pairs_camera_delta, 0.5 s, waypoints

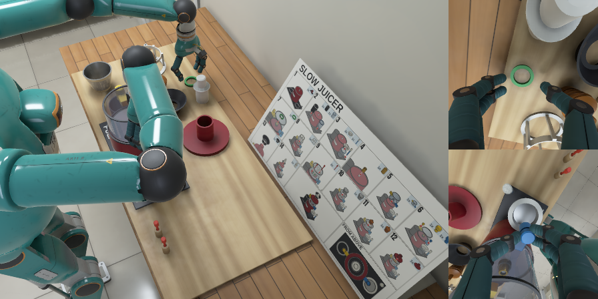R -193 -26 1078, -5 68 74, -55 60 -59, 12, tips 0 -10 143, 12 18 145, -12 20 145. L -117 -260 1440, 0 63 78, -74 52 -42, 56, tips 0 37 145, 12 -36 146, -12 -36 146. Base. Camera 1007, 0 -63 -78

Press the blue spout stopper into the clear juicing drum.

R: position x=-2 y=+0 z=-3 grip=-12 thumb thumb_x=+0 thumb_y=+26 thumb_z=-15 index index_x=+0 index_y=-23 index_z=-9 middle middle_x=+0 middle_y=-24 middle_z=-9 | L: position x=+1 y=-2 z=-2 rotation rx=+0.1 ry=+0.1 rz=-0.1 grip=+1 thumb thumb_x=+0 thumb_y=-1 thumb_z=-1 index index_x=+0 index_y=-1 index_z=+0 middle middle_x=+0 middle_y=+0 middle_z=+0 | base forward=-1 left=+0 turn_left=+0.0
